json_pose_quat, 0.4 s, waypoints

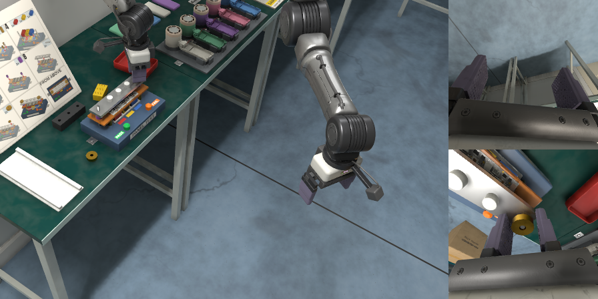R -96 -89 111, 0 0 -100, -99 14 0, 36. L 512 105 212, 0 0 -100, 0 -100 0, 94. Base. Camera 906 -474 1022, -53 39 -75, 48 87 12
{"right": {"position": [-0.096, -0.089, 0.111], "rotation": [0.001, -0.654, 0.756, 0.000], "gripper": 0.036}, "left": {"position": [0.512, 0.105, 0.212], "rotation": [0.000, 1.000, 0.000, 0.000], "gripper": 0.094}, "base": [0.000, 0.000, 0.000]}

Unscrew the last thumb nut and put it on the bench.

{"right": {"position": [-0.096, -0.088, 0.111], "rotation": [0.001, -0.297, 0.955, 0.001], "gripper": 0.016}, "base": [0.000, 0.000, 0.001]}
